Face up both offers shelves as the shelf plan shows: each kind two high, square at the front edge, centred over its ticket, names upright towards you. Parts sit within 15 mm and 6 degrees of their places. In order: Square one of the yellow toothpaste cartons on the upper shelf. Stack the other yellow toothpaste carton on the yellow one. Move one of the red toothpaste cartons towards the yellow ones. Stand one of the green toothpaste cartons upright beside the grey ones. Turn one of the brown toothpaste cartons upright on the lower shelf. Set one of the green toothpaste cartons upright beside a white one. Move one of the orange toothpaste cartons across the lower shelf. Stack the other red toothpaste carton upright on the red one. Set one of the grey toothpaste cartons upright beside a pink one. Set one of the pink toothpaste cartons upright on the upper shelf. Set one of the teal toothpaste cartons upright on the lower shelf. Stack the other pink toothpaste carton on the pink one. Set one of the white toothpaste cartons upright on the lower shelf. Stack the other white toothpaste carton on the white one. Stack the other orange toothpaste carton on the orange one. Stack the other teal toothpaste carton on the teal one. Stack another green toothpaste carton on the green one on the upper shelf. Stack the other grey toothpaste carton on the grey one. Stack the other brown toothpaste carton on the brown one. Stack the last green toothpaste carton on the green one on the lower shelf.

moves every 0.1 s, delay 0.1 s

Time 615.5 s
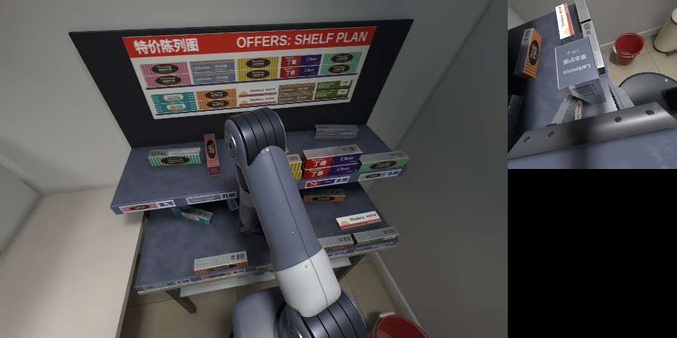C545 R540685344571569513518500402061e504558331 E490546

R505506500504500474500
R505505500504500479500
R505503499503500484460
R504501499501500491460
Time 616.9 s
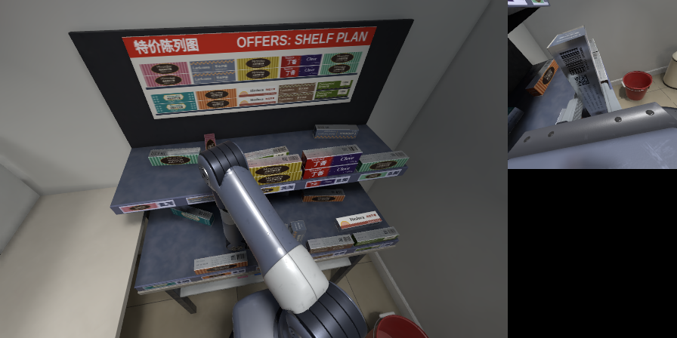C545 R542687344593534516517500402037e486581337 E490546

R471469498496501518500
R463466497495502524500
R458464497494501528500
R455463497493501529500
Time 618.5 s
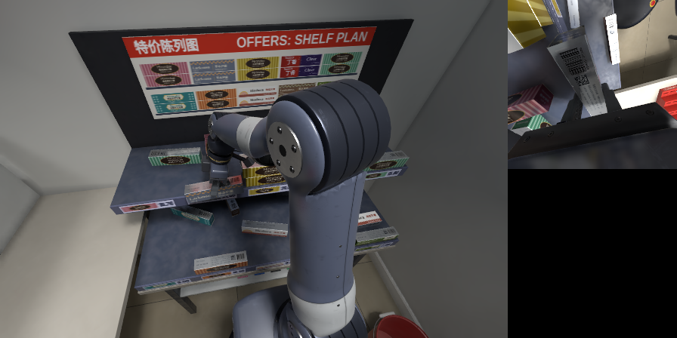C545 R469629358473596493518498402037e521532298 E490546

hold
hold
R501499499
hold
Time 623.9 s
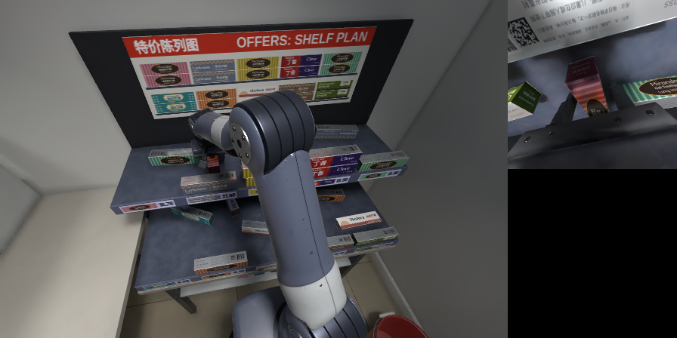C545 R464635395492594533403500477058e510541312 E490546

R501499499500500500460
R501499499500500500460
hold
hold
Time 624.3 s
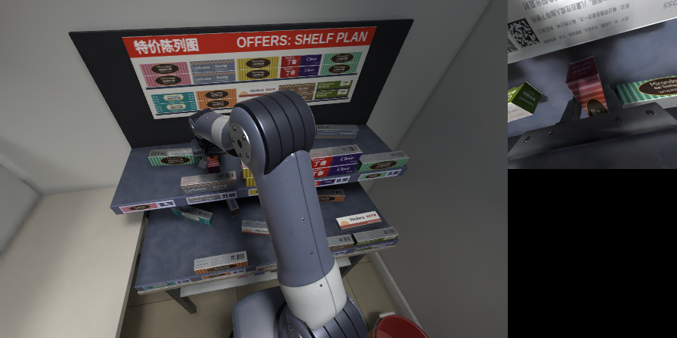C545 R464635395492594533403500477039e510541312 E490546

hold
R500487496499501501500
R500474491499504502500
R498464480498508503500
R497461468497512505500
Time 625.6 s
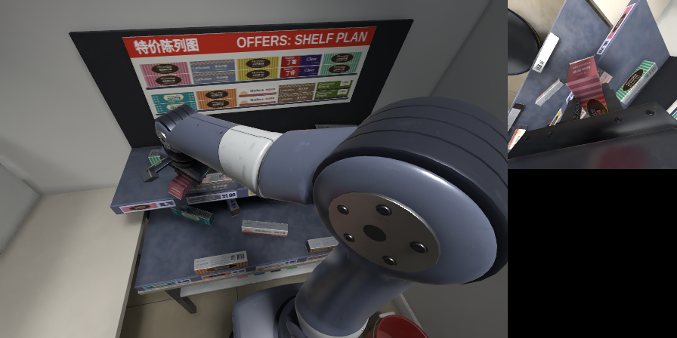C545 R458608348478593529414467540039e530526277 E490546

R482520448486523523500
R480530462483518524500
R482534476483513521500
R485532487485509518500
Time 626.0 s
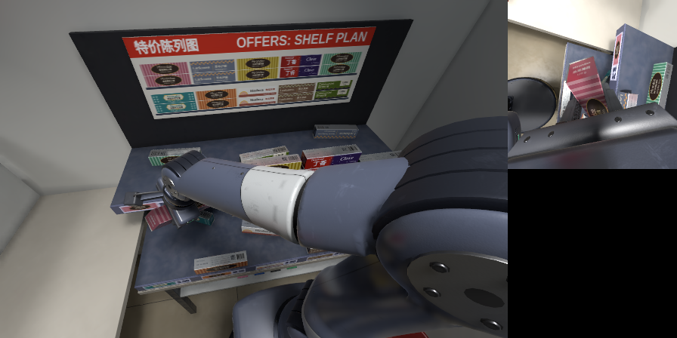C545 R449617324453586520451456575039e537526270 E490546

R488528494489506514500
R490524498491504511500
R492521499492503509500
R493520500492502509500
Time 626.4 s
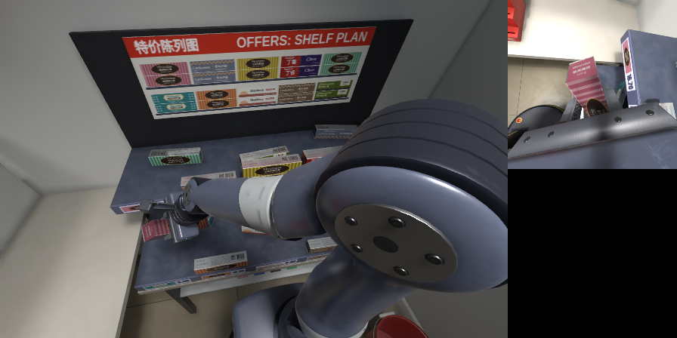C545 R443629321438578510466462586039e530526276 E490546

R493521500492502509500
R493522501492502509500
R491525500490502510500
R488530501488502513500
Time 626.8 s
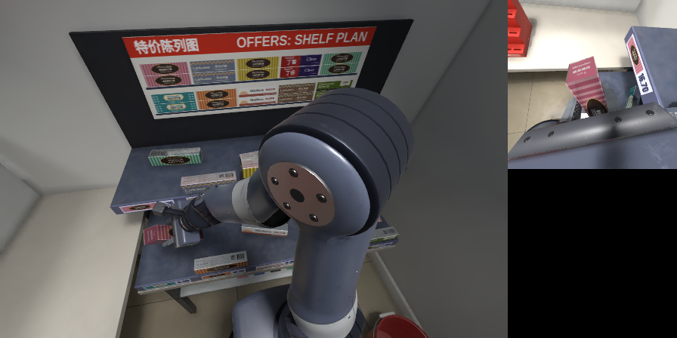C545 R440639321428570502473469591039e520529285 E490546

R486536503486502515500
R485539504484502516500
R486538505484502515500
R488535504486501514500
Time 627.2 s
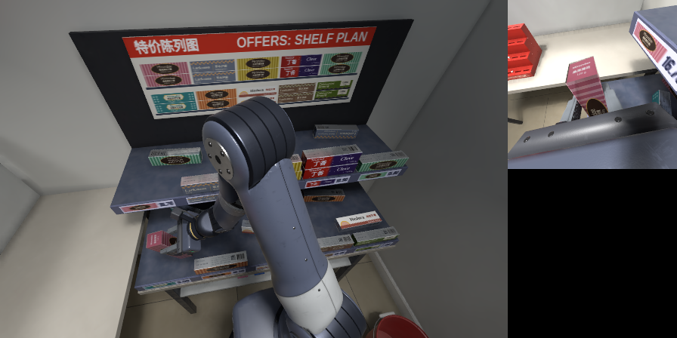C545 R433655322415552491481486597039e502541307 E490546

R491528502490500511500
R494522501492500507500
R498511500496500504500
hold
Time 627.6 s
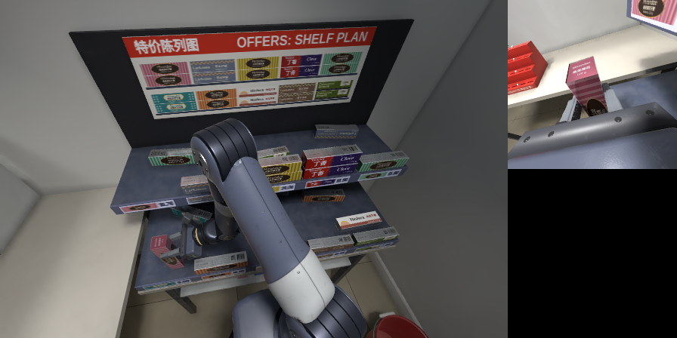C545 R429666323409537484482498598039e491560323 E490546

R501499499500500500500
R501499499
R501500500
R500506500498500502500
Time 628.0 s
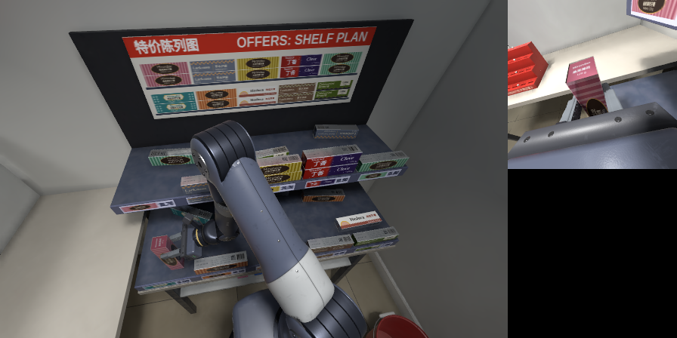C545 R429667323408537485482498598039e490561325 E490546

R499513500497500503500
R499515500498500502500
R500513500499500501500
R501508499
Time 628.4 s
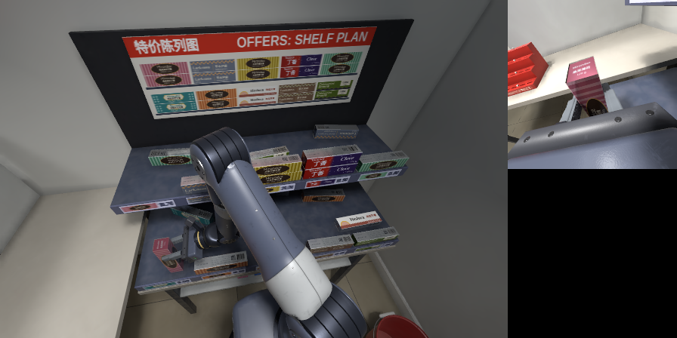C545 R428671324407534483482500598039e487568328 E490546

R501504500500500500524
hold
hold
hold
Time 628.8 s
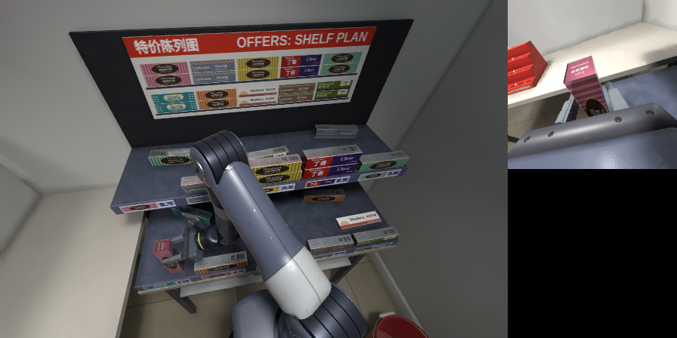C545 R428674324407534483482501598056e486570329 E490546

hold
hold
R502499499500500499500
R505498500502500492500
R508497500503500484500
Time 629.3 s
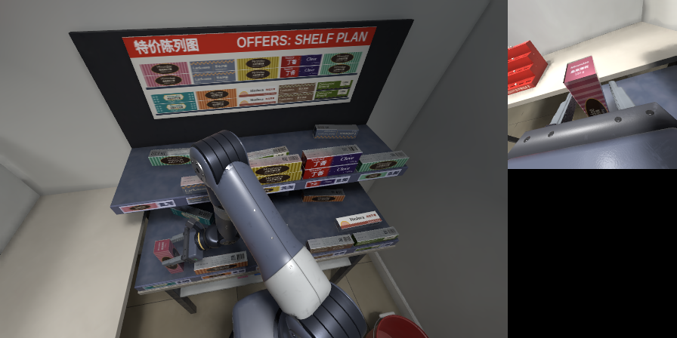C545 R428674324408534483482501598063e486570329 E490546

R508496500504500477500
R507497500504500473500
R505496500504499474500
R503496500504500476500
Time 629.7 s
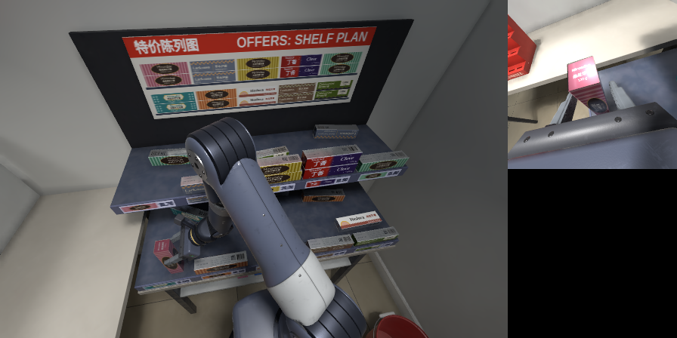C545 R431673324423562485482501598063e490555318 E490546

R502497501504500480500
R501497501504500484500
R500498500503500486500
R500499499502500487500
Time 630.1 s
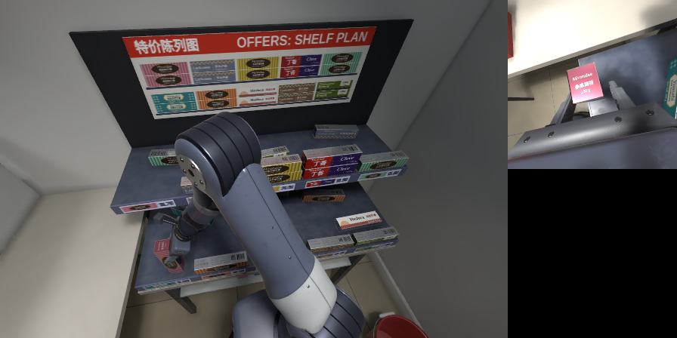C545 R431672324443582489482501598063e492547307 E490546

R500500499502501488500
R500500499502501487500
R500500498502500485500
R499500499502500483500
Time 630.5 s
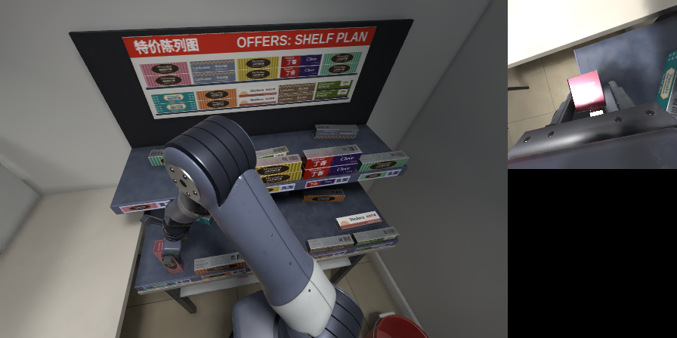C545 R431672324462592493482501598063e489546303 E490546

R499502499503500479500
R498503500505500475500
R498505501506500473500
R498506500506500472500
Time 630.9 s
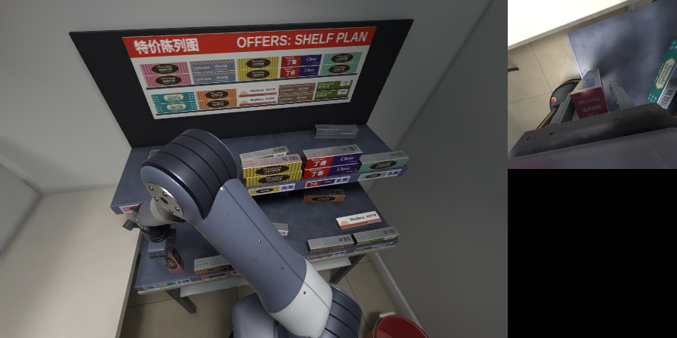C545 R429673323493600497482501598063e482550299 E490546

R499508500505500471500
R500509500505500471500
R502509500505500474500
R504509499504500476500
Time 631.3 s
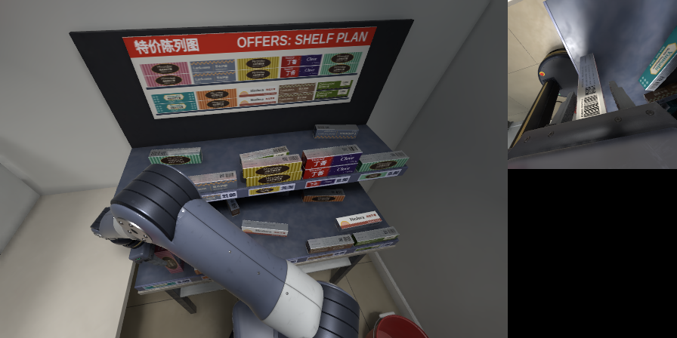C545 R428676324535593506482501598063e467566297 E490546

R505509499503500480500
R505508500503500485460
R504504500502500492460
R503501500500500497460
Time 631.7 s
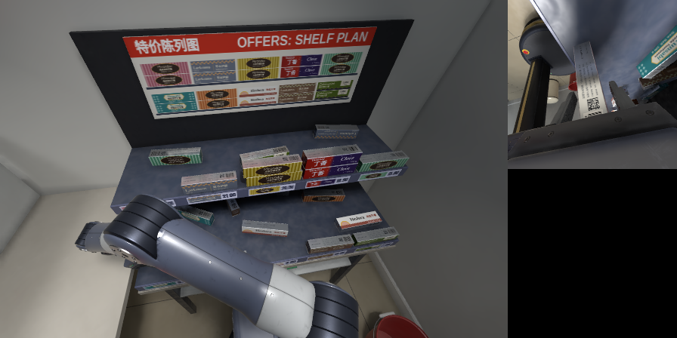C545 R430680324559580510483500598063e457582297 E490546

R502500500500500500460
R501499500500500500460
R500499499500500500490
R501499499500500500490
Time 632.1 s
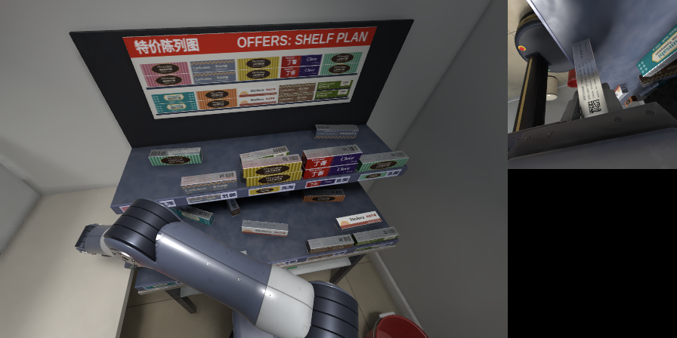C545 R430681324563577511483500598039e456584297 E490546

R501499499500500500490
hold
hold
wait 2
R501489501499499503500
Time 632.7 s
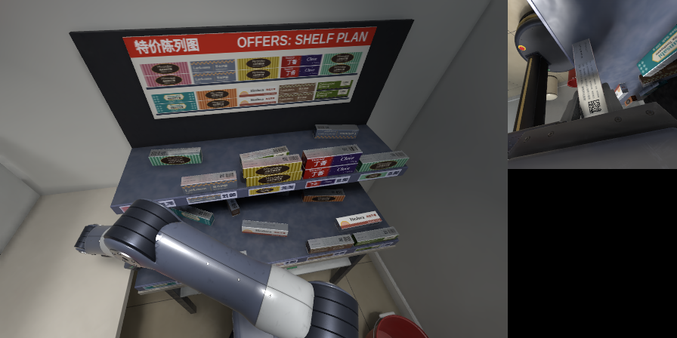C545 R430681324564576511483500598039e456584297 E490546

R500478502498499506500
R498470505496499513500
R496467507494498520500
R496465509493497524500
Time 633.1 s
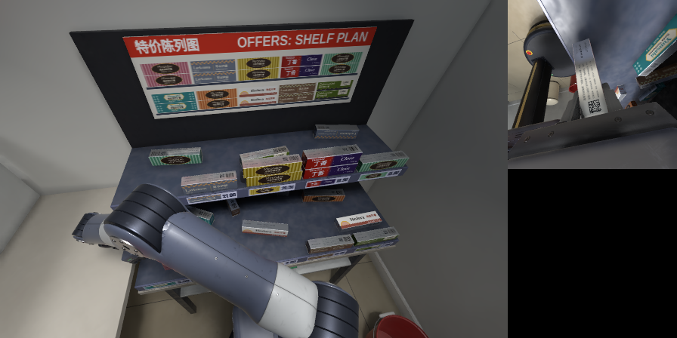C545 R430673325555583509481502598039e461574297 E490546

R495465510493497526500
R494464511493497527500
R494464512493496527500
R493464513494496527500
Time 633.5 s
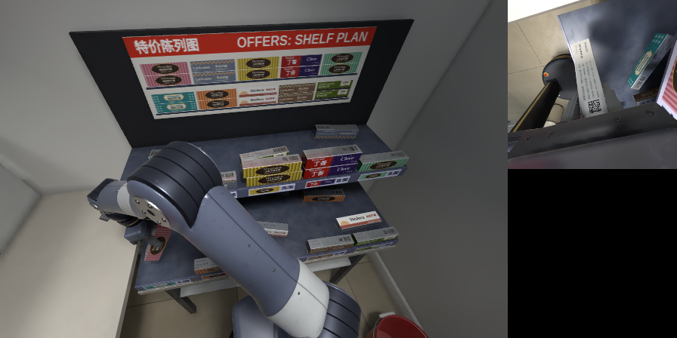C545 R426656330514599499474504597039e478553298 E490546

R493464513494497527500
R494465514495497527500
R494465516495498528500
R494466518495499527500
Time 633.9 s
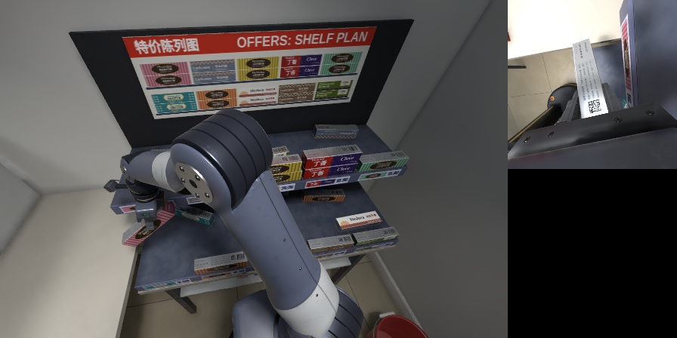C545 R423641336473596490468501595039e495542299 E490546

R493469521495500526500
R493475525494502525500
R494482526494504521500
R495489526495506516500
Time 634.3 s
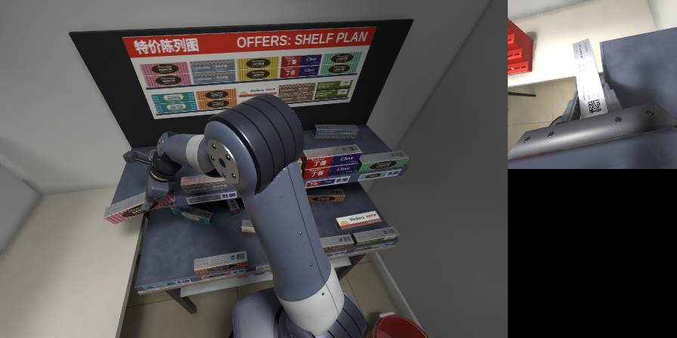C545 R419630346440578484471497596039e504539303 E490546

R496494524496507512500
R498497515497504507500
hold
hold
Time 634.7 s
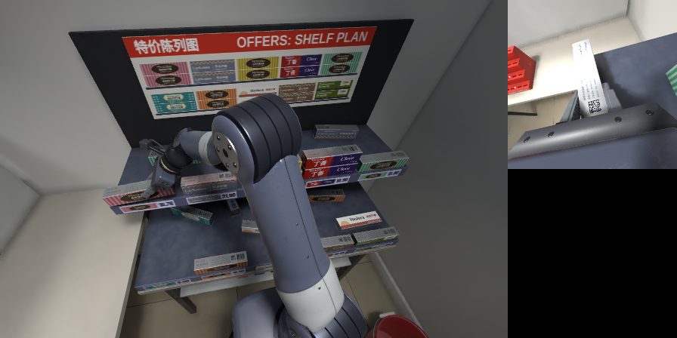C545 R417627354428567484478499597039e505541309 E490546

hold
R502499499
hold
R502499499
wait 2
R500503506499503503500
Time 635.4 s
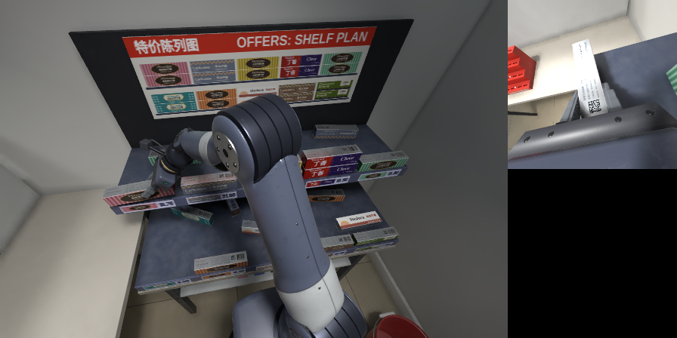C545 R418627354428568484478499597039e505541309 E490546

R499507513497505505500
R500511510
R501512504
R501509500
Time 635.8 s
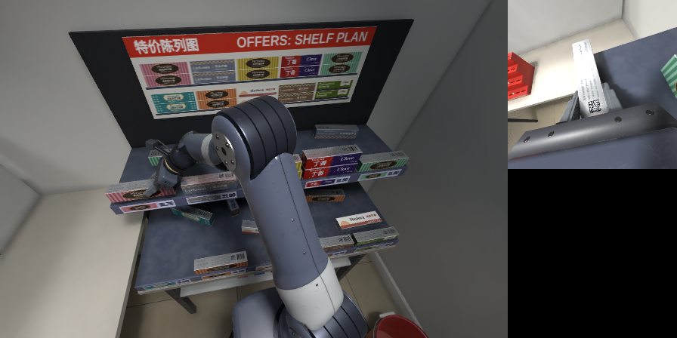C545 R417631357425564485482501598039e503544312 E490546

R501504500500500500518
hold
hold
hold
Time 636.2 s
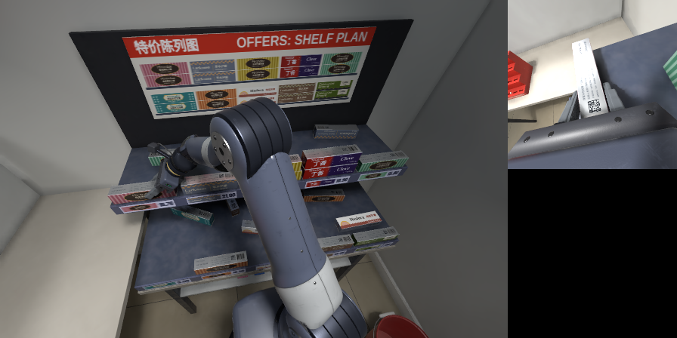C545 R417634358425564486482501598048e502545314 E490546

hold
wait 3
R509488500501500501500
R515477500502500501500
R519470497505499502500
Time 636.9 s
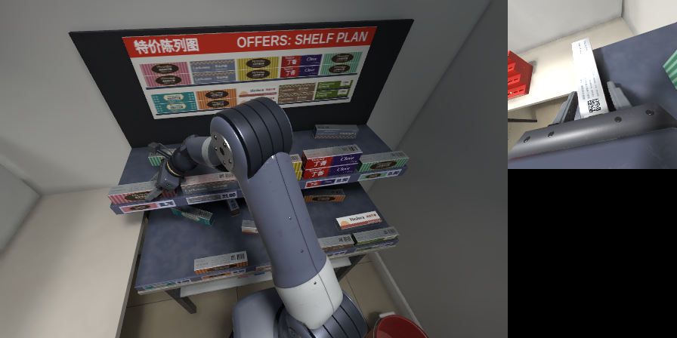C545 R417633358425564485482501598057e504544313 E490546

R519471489507498502500
R522478474505499502500
R526488460
R527499451498500499500
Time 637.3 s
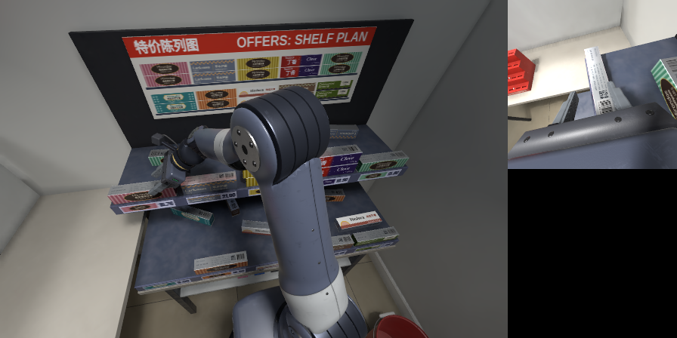C545 R426621353423563490481492598057e513536303 E490546

R525506449495501498500
R521508456494501498500
R516507467495501498500
R509504481
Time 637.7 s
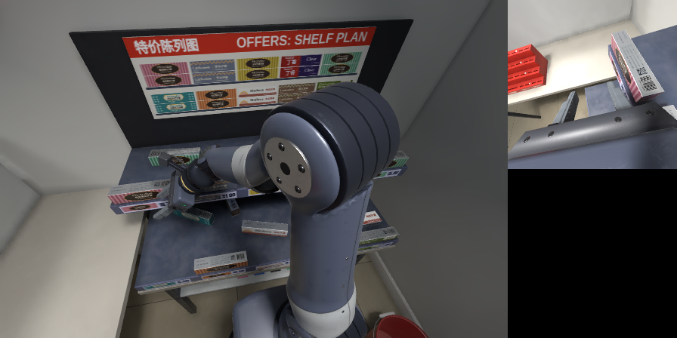C545 R436622335423563488482497598057e521530290 E490546

hold
R501500499499499500500
hold
hold
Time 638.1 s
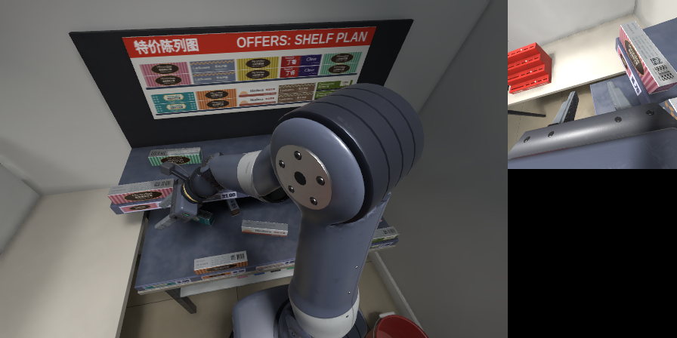C545 R439623328424564487483500598057e522529288 E490546

hold
hold
R500500501
hold
hold
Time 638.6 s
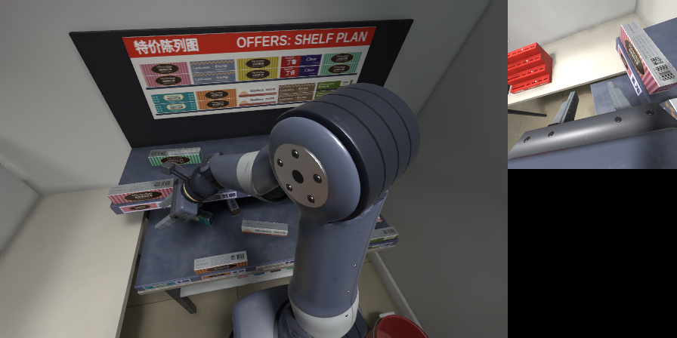C545 R439623328424564486482501598057e522529288 E490546

hold
R501500500
R501503500e500504500
R501508500e500509499
R501512500e501514499
R501516500e501517499
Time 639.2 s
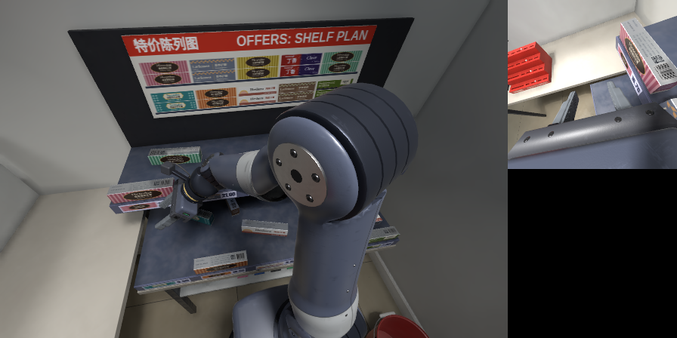C545 R439624328424564486482501598057e522529288 E490546

R501520500e500520500
R501524500e498522502
R501526500e498522503
R501524499e498522502
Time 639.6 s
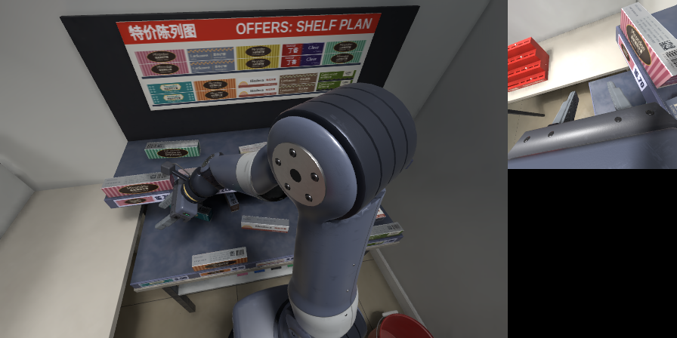C545 R439624328424564486482501598057e522529289 E490546

R501521499e500521500
R501520500e500520499
R501520500e500521500
R501520500e500521500
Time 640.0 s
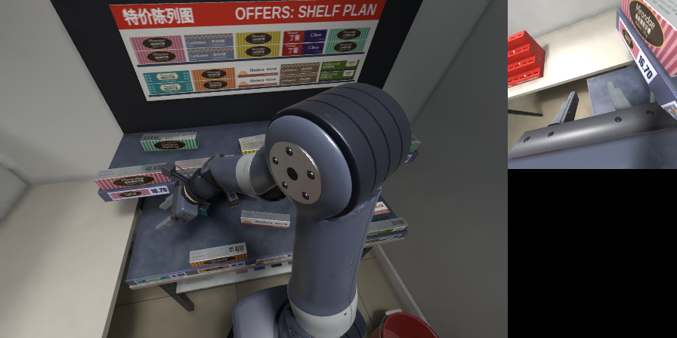C545 R439625328424564486482501598057e521529289 E490546

R501519499e500520499
R501519500e500520499
R501520500e500521500
R501520500e500521499
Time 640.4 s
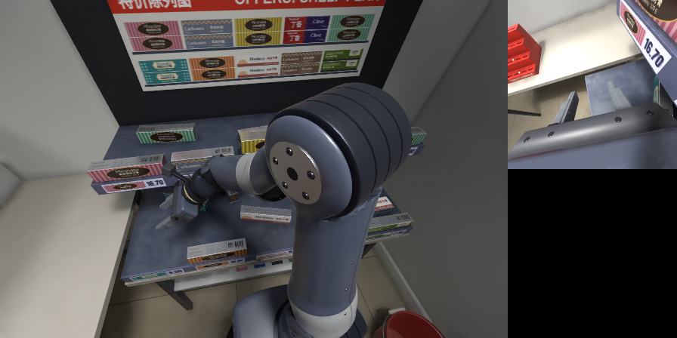C545 R439625328424564486482501598057e521530289 E490546

R501520499e500521499
R501521500e500521500
R500522500e499521501
R500519500e500520500
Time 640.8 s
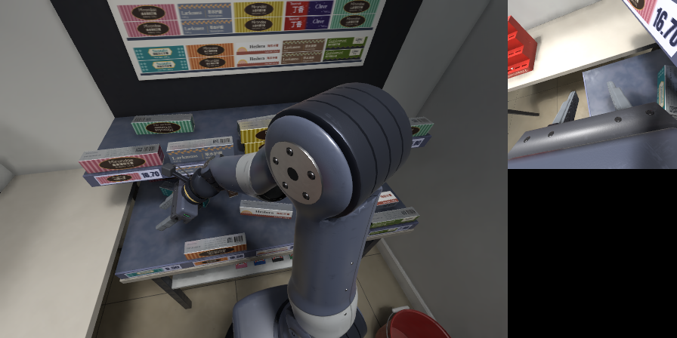C545 R439625328424564486482501598057e521530289 E490546

R501519499e501520499
R501519500e501521499
R501521500e500522500
R501521500e500521500
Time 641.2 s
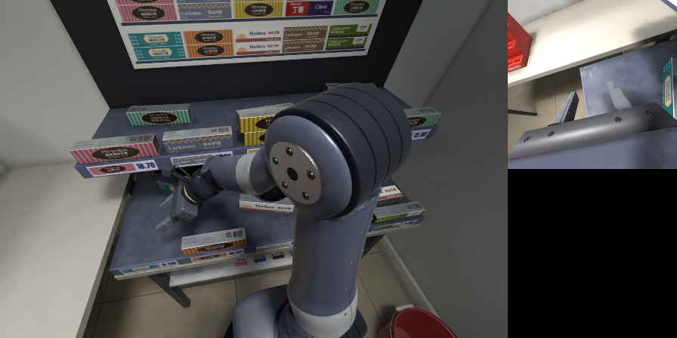C545 R439625328424564486482501598057e521529289 E490546

R501521500e500521500
R501520500e500521499
R501520500e500521499
R501520500e501521499
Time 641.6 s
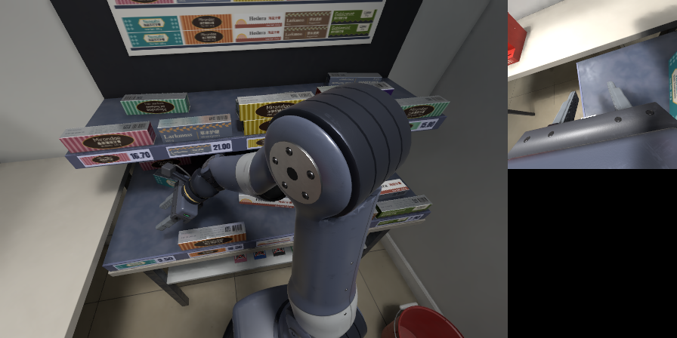C545 R439625328424564486482501598057e521529289 E490546

R501517500e502520498
R501513499e503518496
R501509499e502512497
R500504500e500506499
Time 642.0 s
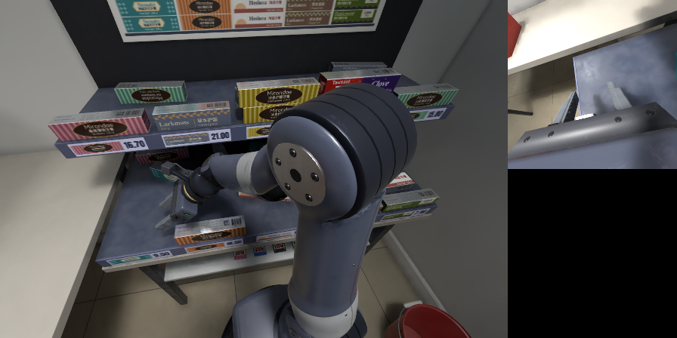C545 R439624328424564486482501598057e522529288 E490546

hold
hold
R501500501501500501503
R502500505502502504500
